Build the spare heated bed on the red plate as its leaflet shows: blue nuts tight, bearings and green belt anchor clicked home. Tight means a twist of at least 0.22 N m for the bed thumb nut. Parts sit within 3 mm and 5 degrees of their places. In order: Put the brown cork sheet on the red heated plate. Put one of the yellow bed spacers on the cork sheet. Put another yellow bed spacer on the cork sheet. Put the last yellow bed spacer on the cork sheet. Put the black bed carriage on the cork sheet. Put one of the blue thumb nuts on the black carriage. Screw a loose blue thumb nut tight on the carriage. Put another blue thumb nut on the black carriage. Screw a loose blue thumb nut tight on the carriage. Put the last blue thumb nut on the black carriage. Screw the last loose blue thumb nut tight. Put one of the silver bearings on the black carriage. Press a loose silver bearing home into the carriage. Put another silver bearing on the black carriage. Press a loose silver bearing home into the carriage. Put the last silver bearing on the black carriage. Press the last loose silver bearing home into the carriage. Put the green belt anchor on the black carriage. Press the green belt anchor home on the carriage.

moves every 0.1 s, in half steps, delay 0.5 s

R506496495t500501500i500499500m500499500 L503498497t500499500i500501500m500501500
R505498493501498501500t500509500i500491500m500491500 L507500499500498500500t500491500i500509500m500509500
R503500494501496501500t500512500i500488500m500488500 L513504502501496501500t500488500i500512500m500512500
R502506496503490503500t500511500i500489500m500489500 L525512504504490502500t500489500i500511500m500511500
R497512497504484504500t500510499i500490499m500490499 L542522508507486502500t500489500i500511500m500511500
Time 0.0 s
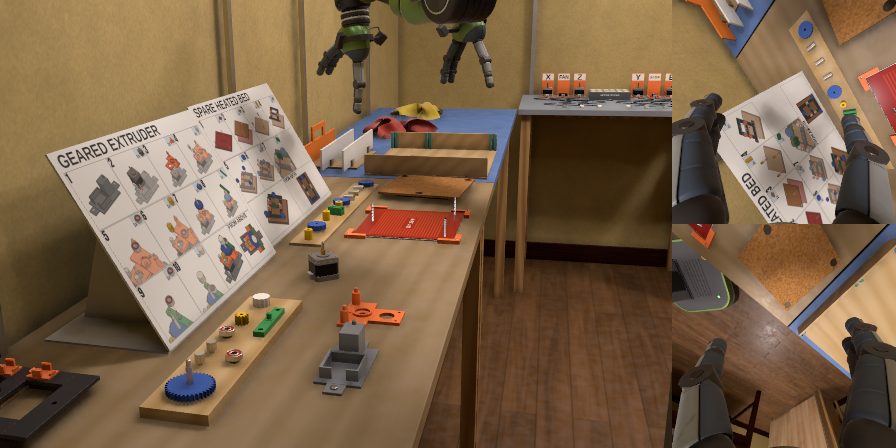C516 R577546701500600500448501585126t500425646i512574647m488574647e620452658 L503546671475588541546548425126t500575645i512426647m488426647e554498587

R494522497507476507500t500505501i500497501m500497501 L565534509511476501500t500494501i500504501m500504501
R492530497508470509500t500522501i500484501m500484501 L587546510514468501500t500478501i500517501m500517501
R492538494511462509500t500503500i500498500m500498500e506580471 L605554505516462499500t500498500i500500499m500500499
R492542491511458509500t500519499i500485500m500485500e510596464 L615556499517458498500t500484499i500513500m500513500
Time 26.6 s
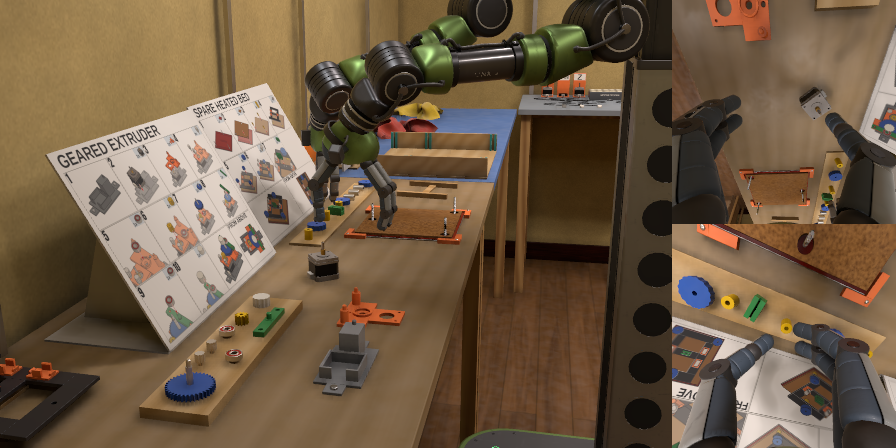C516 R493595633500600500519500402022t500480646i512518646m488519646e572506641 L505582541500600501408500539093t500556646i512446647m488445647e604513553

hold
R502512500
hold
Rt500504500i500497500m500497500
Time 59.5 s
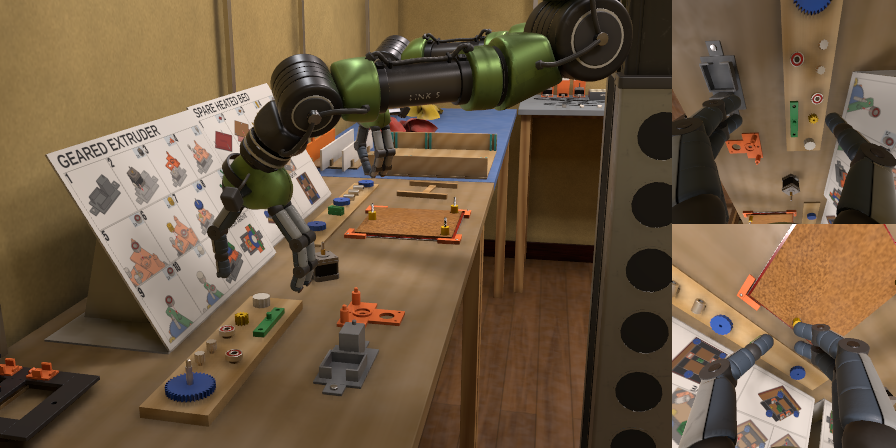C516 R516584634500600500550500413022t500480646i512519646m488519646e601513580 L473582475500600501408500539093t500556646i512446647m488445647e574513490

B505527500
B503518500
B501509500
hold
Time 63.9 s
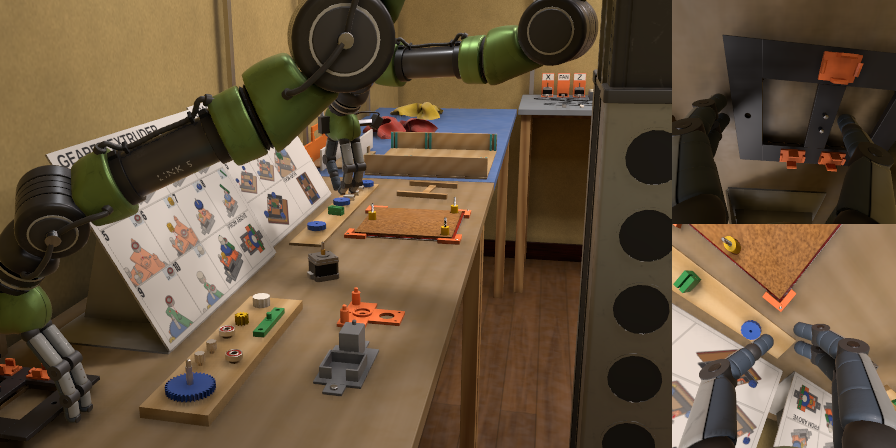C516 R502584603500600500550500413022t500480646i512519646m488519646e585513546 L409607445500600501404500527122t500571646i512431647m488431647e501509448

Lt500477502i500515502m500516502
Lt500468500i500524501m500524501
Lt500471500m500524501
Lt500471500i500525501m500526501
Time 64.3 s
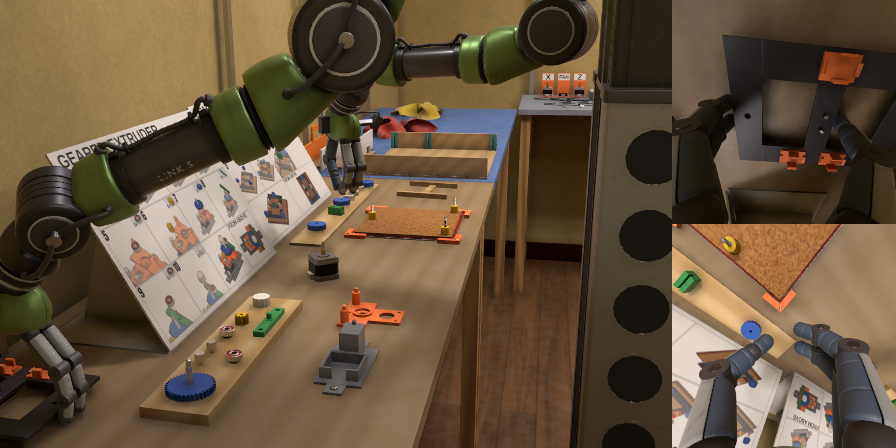C516 R502584603500600500550500413022t500480646i512519646m488519646e585513546 L409607445500600501404500527105t500563646i512440647m488440647e501509448

hold
hold
hold
hold
L500496500
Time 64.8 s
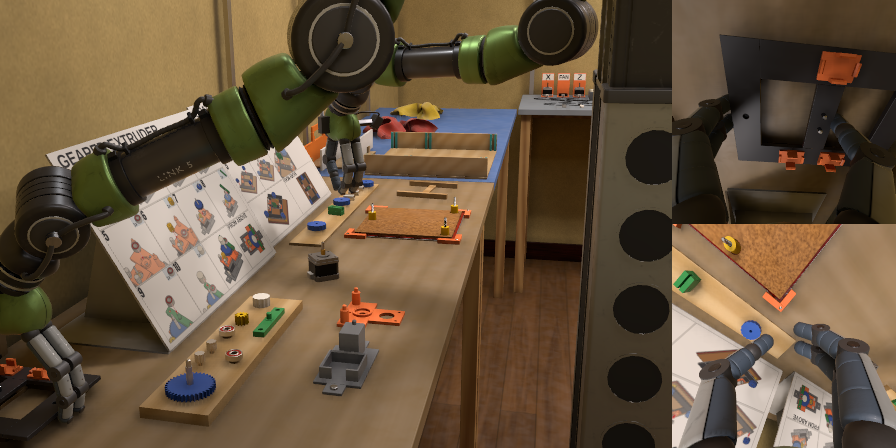C516 R502584603500600500550500413022t500480646i512519646m488519646e585513546 L408607445500600501404500527101t500559646i512440647m488440647e501509448

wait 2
L502478500
L502460500
L504438500
L508426500
L518420496
L532420493498502502500
L560432485500508502500
L586446480500514500500
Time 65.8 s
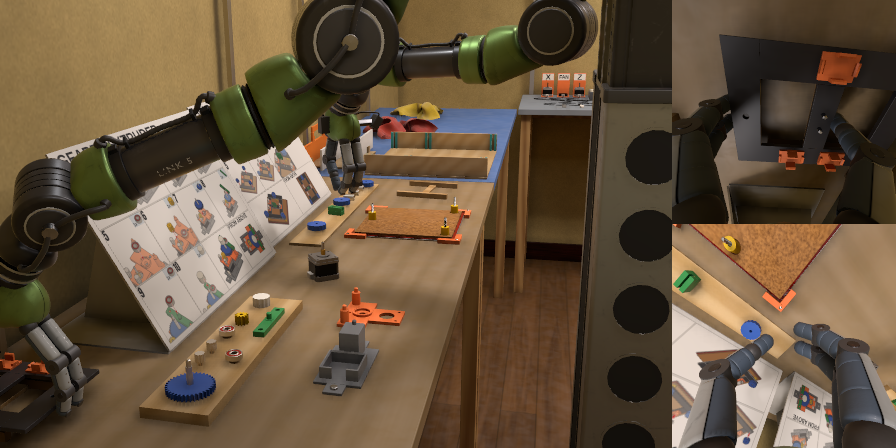C516 R502584603500600500550500413022t500480646i512519646m488519646e585513546 L408604445500600501404500527101t500559646i512440647m488440647e502510448

L611462474500518500500
L623472473500518500500
L629482473500520500500
L629484475500520500500
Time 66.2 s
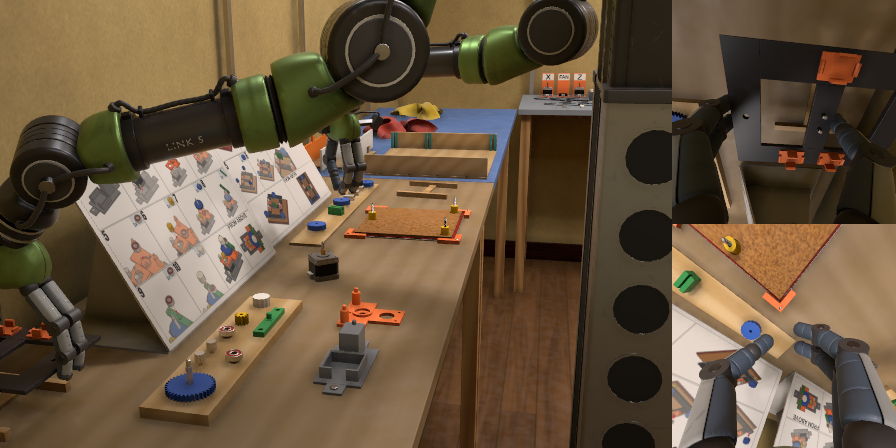C516 R502584603500600500550500413022t500480646i512519646m488519646e585513546 L411592445500600500404500527101t500559646i512440647m488440647e509512449

L622488481500522500500
L612490488500526500500
L588494494500534500500
L566494499500542500500
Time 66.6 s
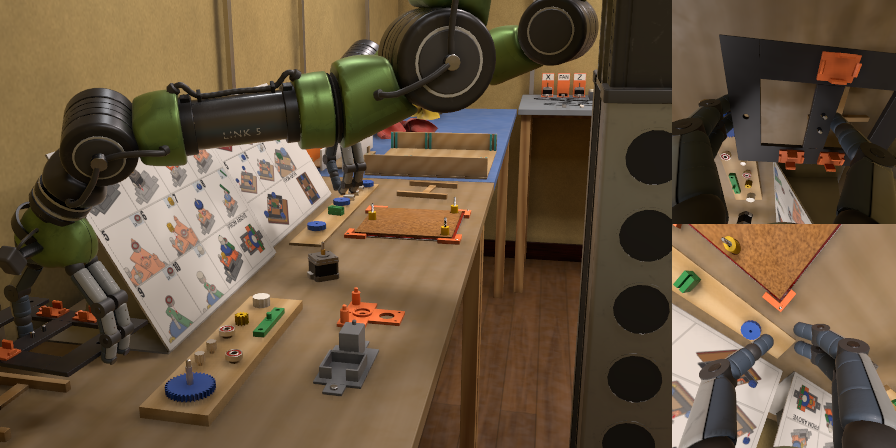C516 R502584603500600500550500413022t500480646i512519646m488519646e585513546 L427586441500600500407500536101t500559646i512440647m488440647e525515450

L546496501500546500500
L538496501500548500500
L536498503500550500500
L536498503502550500500
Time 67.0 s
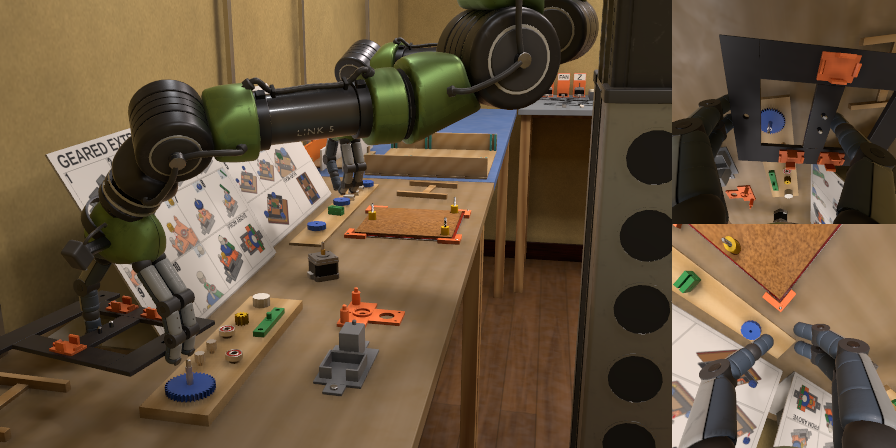C516 R502584604500600500550500413022t500480646i512519646m488519646e584513546 L446585438500600500412500547101t500559646i512440647m488440647e542515453

L536498505502552500500
L536496507502552500500
L536496507500552500500
L536498509500550500500
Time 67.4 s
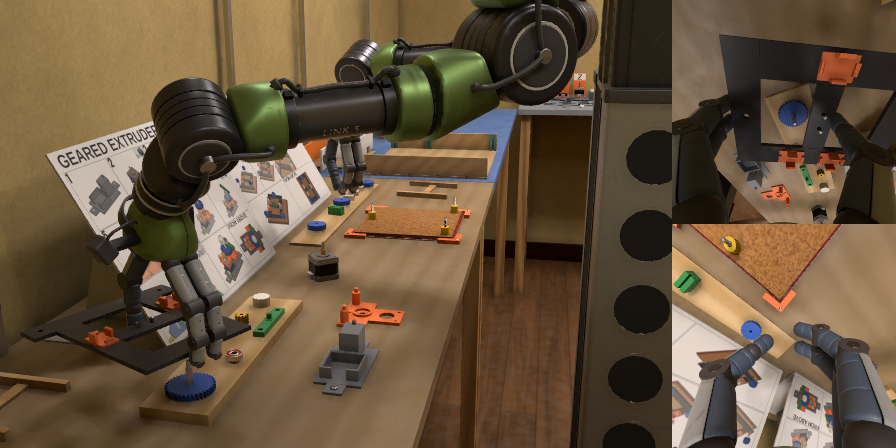C516 R502584604500600500550500413022t500480646i512519646m488519646e584513546 L453584438500600500426500567101t500559646i512440647m488440647e546515456

L536498509500550500500
L536498509500550500500
L536498509502550500500
L536498509502550500500
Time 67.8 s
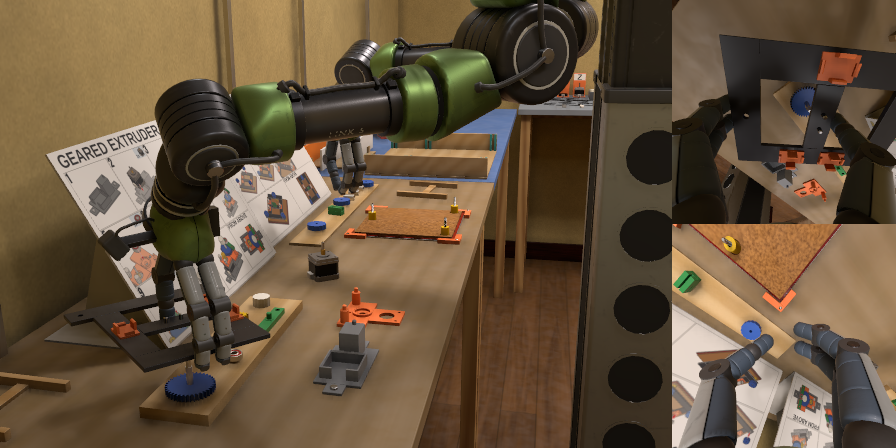C516 R502584604500600500550500413022t500480646i512519646m488519646e584513546 L459584438500600500447500585101t500559646i512440647m488440647e547515456

L534498509502550498500
L532498507500546500500
L528498507500538500500
L522498504500530500500
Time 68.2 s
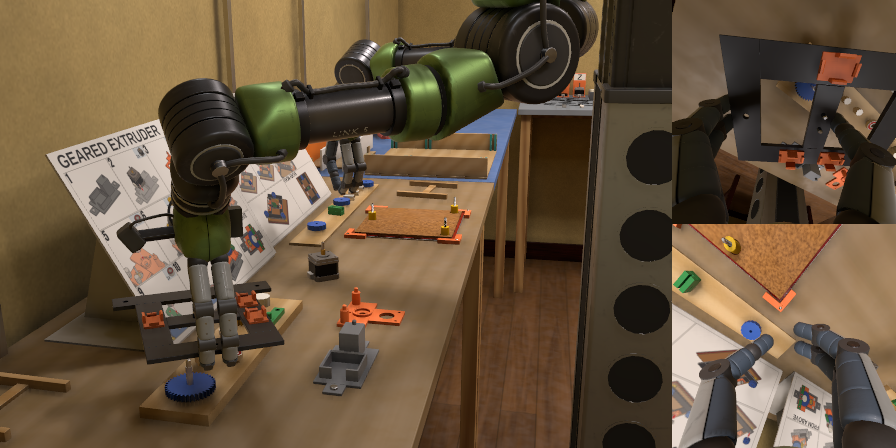C516 R502584604500600500550500413022t500480646i512519646m488519646e584513546 L464584440499600499472500596101t500559646i512440647m488440647e547515457

hold
L508496502502510498500
hold
hold
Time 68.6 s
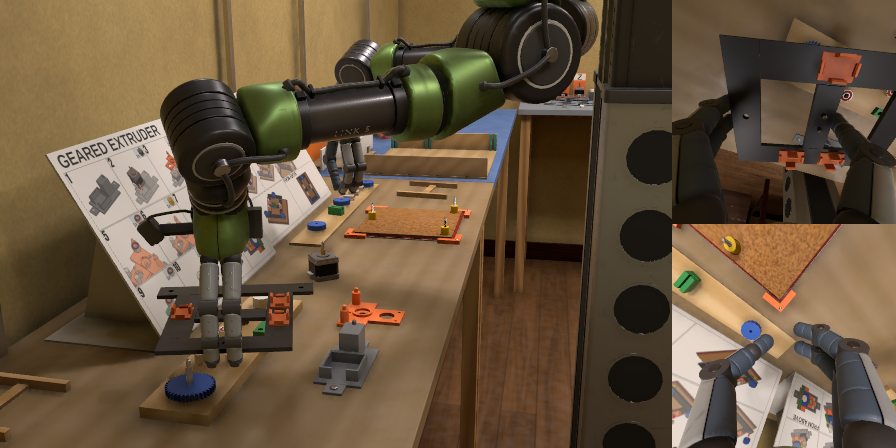C516 R502584604500600500550500413022t500480646i512519646m488519646e584513546 L469584441499600500498500600101t500559646i512440647m488440647e548514457

L502498500
hold
hold
hold
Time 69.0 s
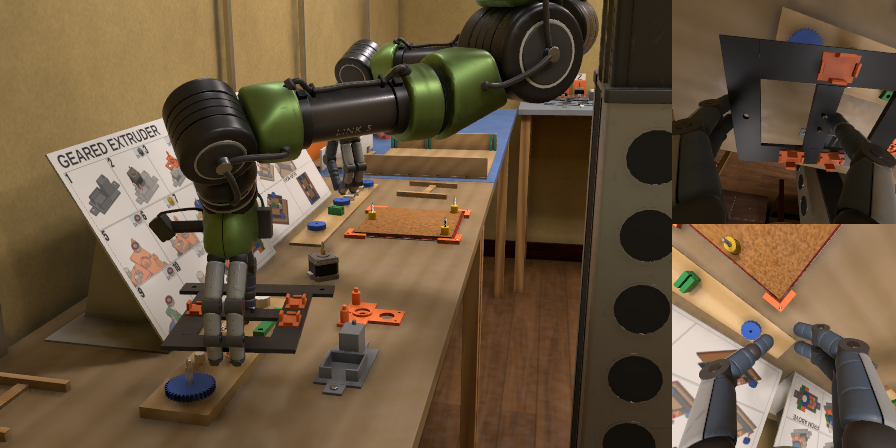C516 R502584604500600500550500413022t500480646i512519646m488519646e584513546 L471584441500600500509500600101t500559646i512440647m488440647e548514457

hold
L502500500
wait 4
B499498500
B498492500
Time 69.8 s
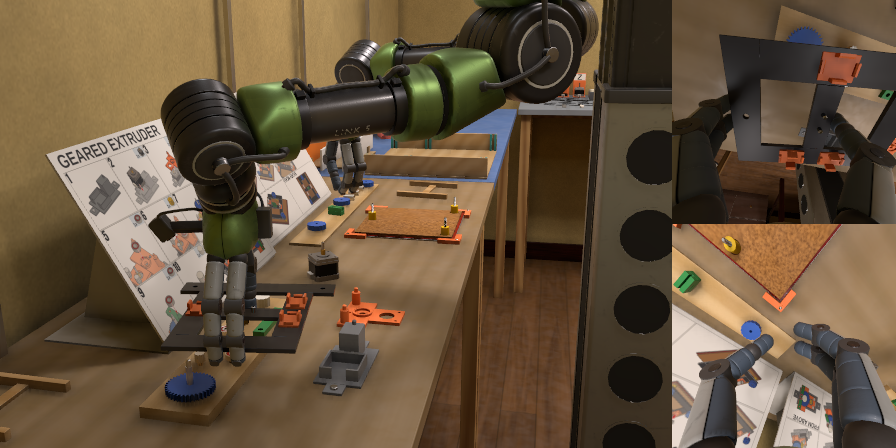C516 R502584604500600500550500413022t500480646i512519646m488519646e584513546 L471585442500600500509500600101t500559646i512440647m488440647e548514457

B495484500
B492475500
B489466500
B487458500
B485451500
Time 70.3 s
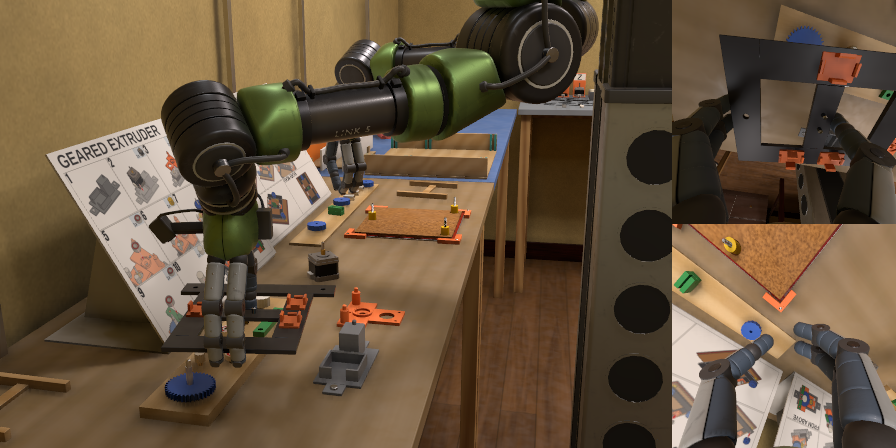C516 R502584604500600500550500413022t500480646i512519646m488519646e585513546 L471585442500600500509500600101t500559646i512440647m488440647e548514457

L502496502 B483446500
B482441500
B480437501
B479434501
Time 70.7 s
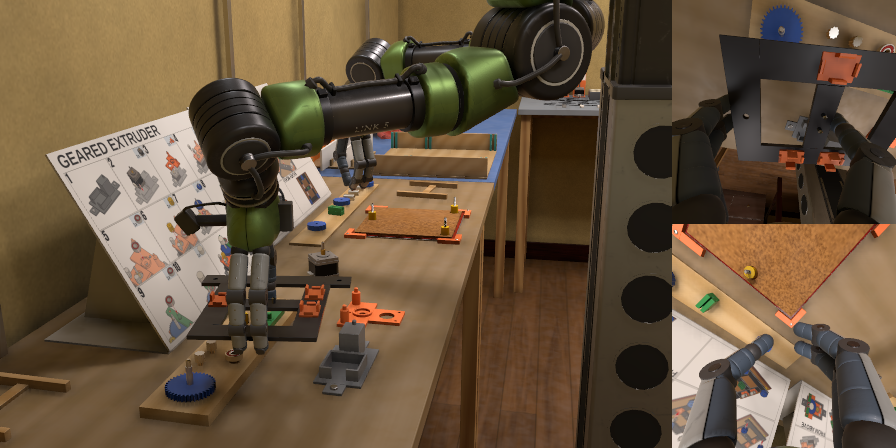C516 R508584614500600500550500413022t500480646i512519646m488519646e590513555 L478585451500600501509499600101t500559646i512440647m488440647e554514466

B479432500
B479431500
B479431500
B479432500
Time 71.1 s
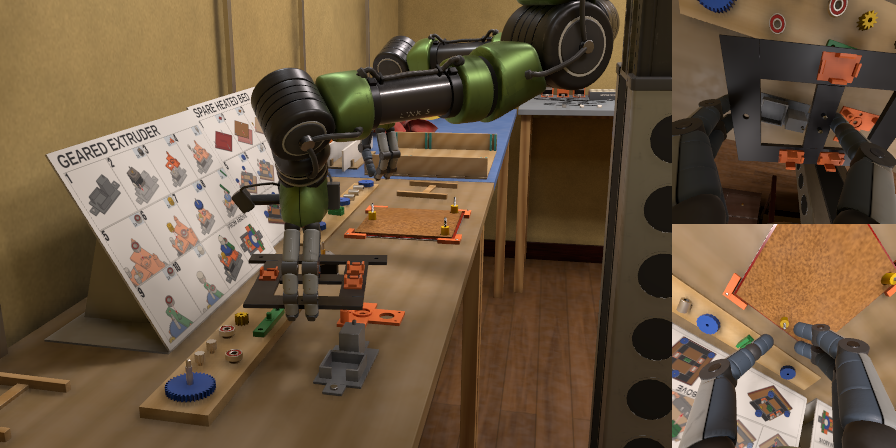C516 R522584634500600500550500413022t500480646i512519646m488519646e603513574 L491585472500600500509500600101t500559646i512440647m488440647e566514485

B480435500
B481440501
B482445500
B484450500
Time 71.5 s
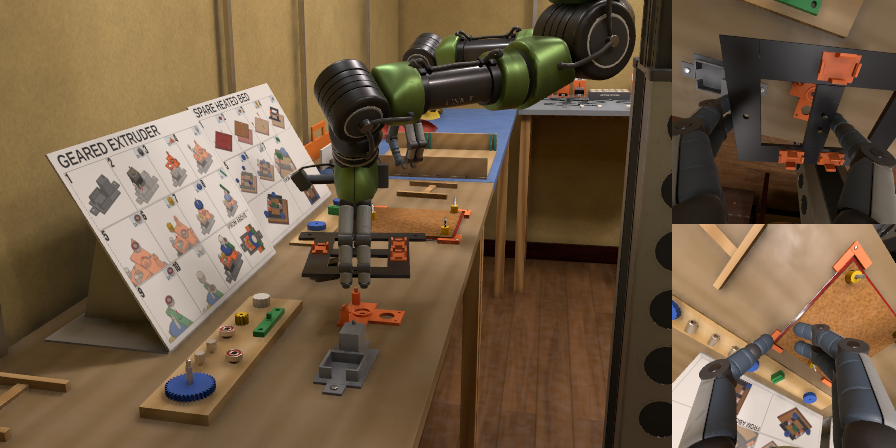C516 R538584660500600500550500413022t500480646i512519646m488519646e619513599 L508585498500600500509500600101t500559646i512440647m488440647e582514510

B487457500
B489465500
B491473500
B494481500
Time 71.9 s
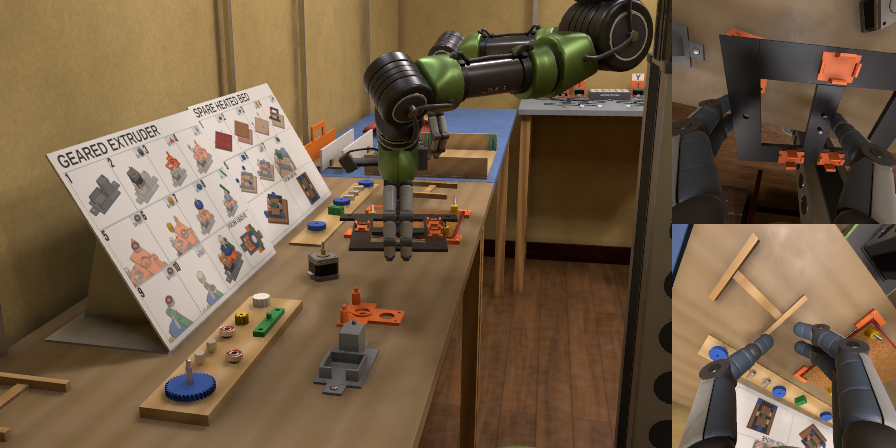C516 R553584684500600499550500413022t500480646i512519646m488519646e634513624 L523584522500600500509500600101t500559646i512440647m488440647e598514534

B497489500
hold
hold
hold
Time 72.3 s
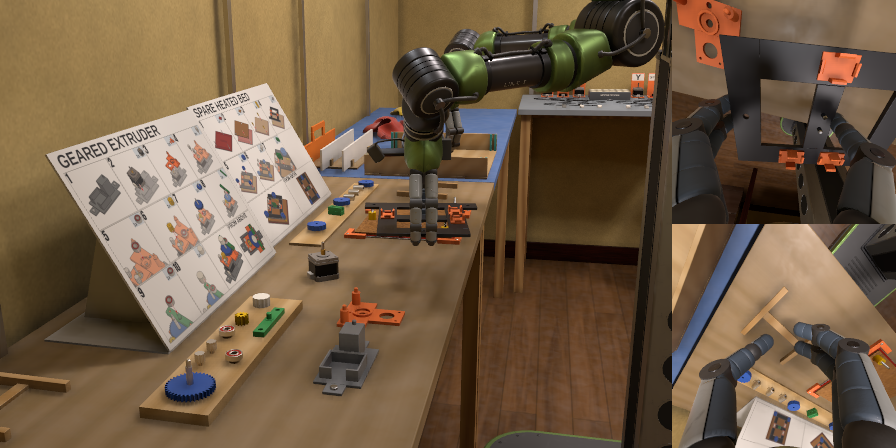C516 R563584699500600499550500413022t500480646i512519646m488519646e645513640 L533584537500600500509500600101t500559646i512440647m488440647e608514551

hold
hold
hold
L504498512500506500500
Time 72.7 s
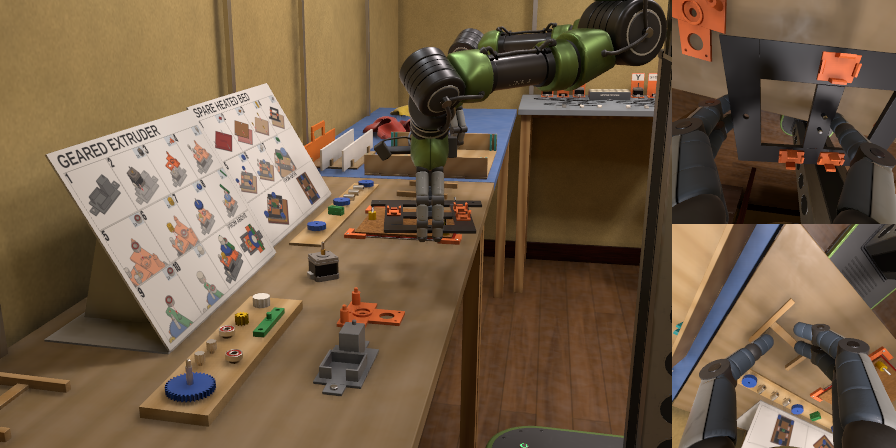C516 R565584702500600499550500413022t500480646i512519646m488519646e648513645 L535585540500600500509500600101t500559646i512440647m488440647e611514556

L503502522500514500500
L503508538500524500500
L505512554500534500500
L504514568500542500500
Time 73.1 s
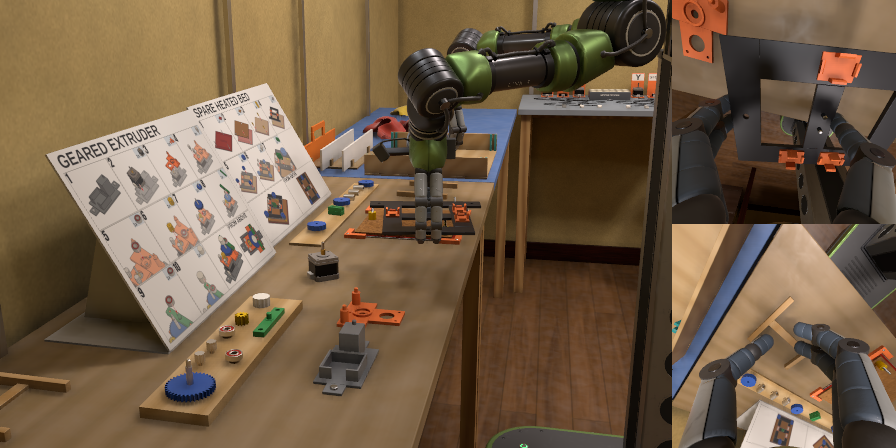C516 R565584702500600500550500413022t500480646i512519646m488519646e648513645 L534585539500600500509500600101t500559646i512440647m488440647e611514555

L506516576502548500500
L506516580502550500500
L506516582502552500500
L506516582502552500500
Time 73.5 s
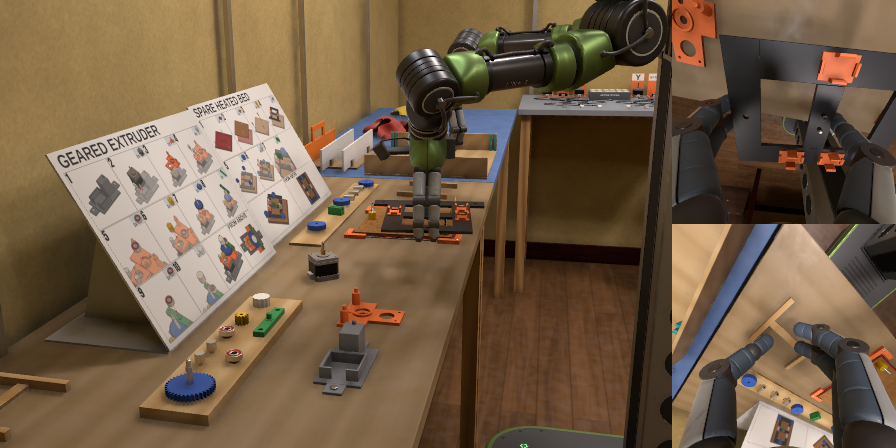C516 R565584702500600500550500413022t500480646i512519646m488519646e648513645 L535585543500600500517500599101t500559646i512440647m488440647e612514555

L506516584502552500500
L506514586502552500500
L506512590502552500500
L506512592502550500500
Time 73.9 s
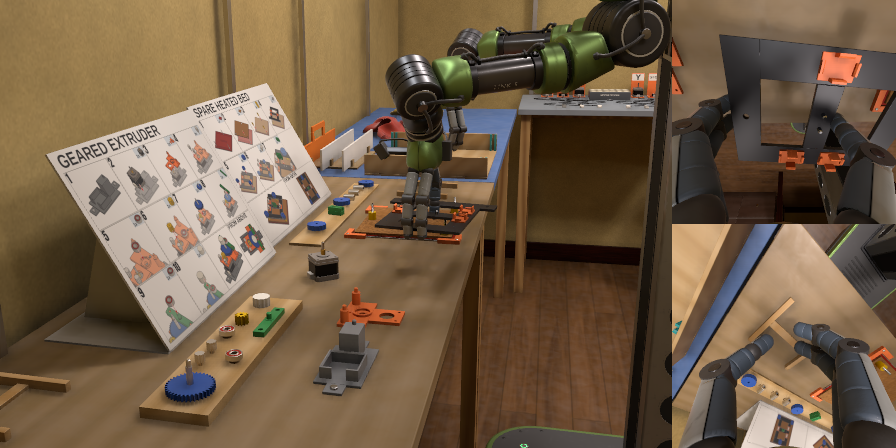C516 R565584702500600500550500413022t500480646i512519646m488519646e648513645 L535588555500600499541500591101t500559646i512440647m488440647e612515552

L506510596502550500500
L506510598502550500500
L508508602502552500500
L508506606502552500500
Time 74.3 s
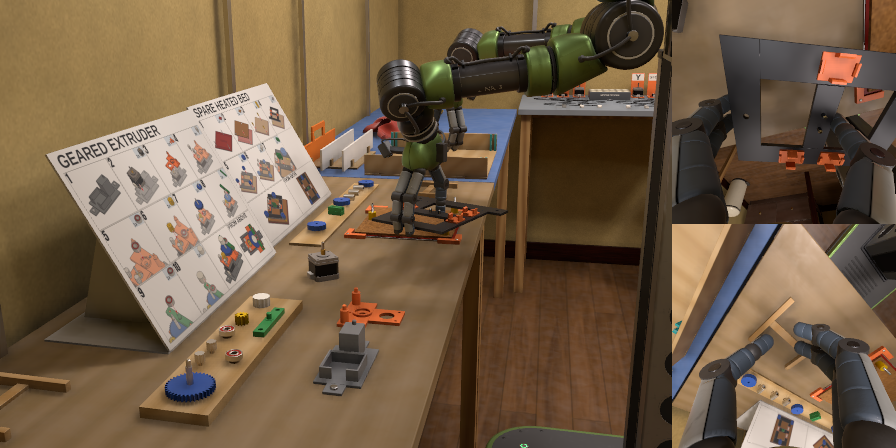C516 R565584702500600500550500413022t500480646i512519646m488519646e648513645 L536591568500600499565501576101t500559646i512440647m488440647e609515549

L507504610502552498500
L507502612502552498500
L509502614502550498500
L509500618502550500500
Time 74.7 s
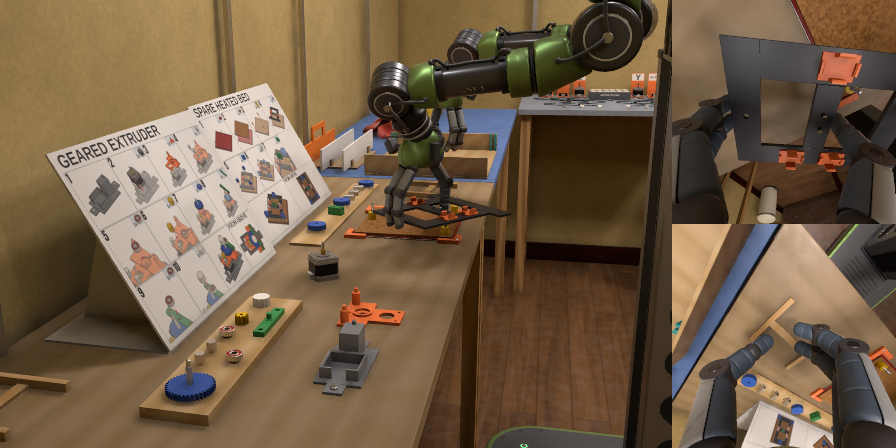C516 R565584702500600500550500413022t500480646i512519646m488519646e648513645 L537593583499600499583501556101t500559646i512440647m488440647e603515548

L509500620502550500500
L509498622502552500500
L509498620500552498500
L507498618500550498500
